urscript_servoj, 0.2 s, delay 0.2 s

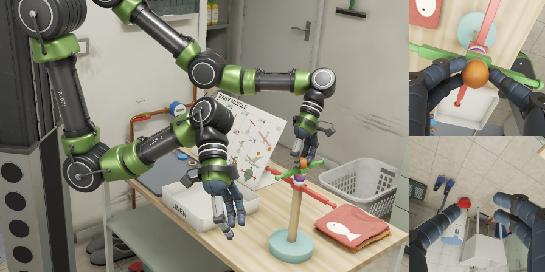R joints 8 5 121 -47 -100 -100, 513 -377 376, 35 -15 -93, 19 98 -9, 38, tips 0 -28 145, 12 27 147, -12 27 146. L joints -7 48 48 38 -110 74, 688 79 323, 0 0 -100, -54 -84 0, 25, tips 0 21 145, 12 -20 146, -12 -21 147. Torso joints 816. Base. Camera 549 -1253 964, -11 91 -40, 99 13 3
servoj([0.1431, 0.0840, 2.1154, -0.8146, -1.7521, -1.7394]) # right
rq_move(177) # right
set_thumb([0.000, -0.028, 0.145]) # right
set_index([0.012, 0.027, 0.147]) # right
set_middle([-0.012, 0.027, 0.146]) # right
servoj([-0.1275, 0.8292, 0.8394, 0.6660, -1.9223, 1.2872]) # left
rq_move(205) # left
set_thumb([0.000, 0.021, 0.145]) # left
set_index([0.012, -0.020, 0.146]) # left
set_middle([-0.012, -0.021, 0.147]) # left
set_torso([0.816])
set_base([0.000, 0.000, 0.0000])

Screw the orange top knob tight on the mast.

servoj([0.1431, 0.0844, 2.1144, -0.8146, -1.7517, -1.7391]) # right
rq_move(178) # right
set_index([0.012, 0.027, 0.146]) # right
servoj([-0.1212, 0.6372, 1.1897, 0.6548, -1.5687, 1.9707]) # left
rq_move(191) # left
set_thumb([0.000, 0.025, 0.145]) # left
set_index([0.012, -0.023, 0.146]) # left
set_middle([-0.012, -0.025, 0.147]) # left
set_base([0.000, 0.000, -0.0004])
